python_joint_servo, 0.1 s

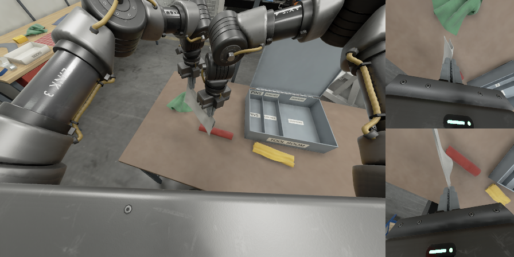R joints 110 8 -108 107 -70 14 -20, 466 -58 1064, 0 0 -100, 47 -88 0, 2. L joints 107 -11 -127 52 -67 37 4, 630 26 1062, 0 1 -100, 47 -88 -1, 2. Torso joints 812. Base. Head 2 58. Camera 120 3 1493, 53 2 -85, 4 -100 0
right.servo_j([1.914, 0.143, -1.879, 1.872, -1.225, 0.252, -0.343])
right.gripper.move(0.002)
left.servo_j([1.867, -0.187, -2.215, 0.916, -1.173, 0.648, 0.061])
left.gripper.move(0.002)
torso.move(0.812)
base.move(0.000, 0.000, 0.000)
head.move(0.036, 1.013)

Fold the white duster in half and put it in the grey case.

right.servo_j([1.915, 0.144, -1.879, 1.874, -1.225, 0.253, -0.340])
right.gripper.move(0.000)
left.servo_j([1.870, -0.186, -2.211, 0.923, -1.174, 0.642, 0.065])
left.gripper.move(0.000)
base.move(0.000, 0.000, -0.097)
head.move(0.038, 1.013)
